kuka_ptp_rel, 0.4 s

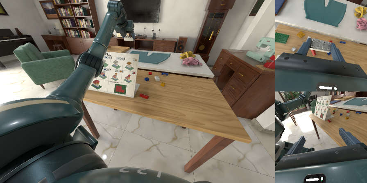R joints 21 37 12 113 -63 89 -44, 396 -204 978, 10 98 -19, 99 -10 3, 110. L joints 91 41 -30 51 -145 83 7, 665 532 1114, 73 26 -63, 33 -94 0, 62. Torso joints 257. Base. Head 36 37. Camera 100 51 1199, 64 47 -61, 59 -81 0

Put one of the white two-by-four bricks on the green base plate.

R: PTP_REL {A1 0.03, A2 -0.01, A3 -0.05, A4 -0.08, A5 -0.03, A6 0.01, A7 -0.03}
L: PTP_REL {A1 0.02, A2 -0.07, A3 -0.04, A4 -0.10, A5 -0.03, A6 -0.04, A7 0.00}
L: GRIP(51.0)
SET_base({forward -0.6, left 52.2, turn_left -0.20})
